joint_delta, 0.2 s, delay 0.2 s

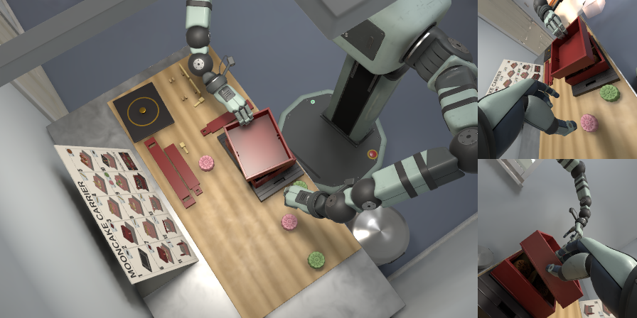R joints 96 56 58 106 5 -35 -110, 439 -95 145, -1 50 -87, 7 86 50, 4, tips 15 34 104, 18 52 104, 3 49 102, -10 45 101. L joints 127 40 32 96 14 -33 -94, 519 187 176, 0 1 -100, -28 96 1, 37, tips 12 -5 104, 13 -73 105, 5 -36 62, -8 -34 55. Torso joints 816. Base. Camera 806 310 1351, -21 -26 -94, -72 69 -3

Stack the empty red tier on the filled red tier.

R496457491423490378461496t499516493i500491497m501494497r501498499 L500500500501500500500499t500500500i500500500m500499500r500500499 B500500500
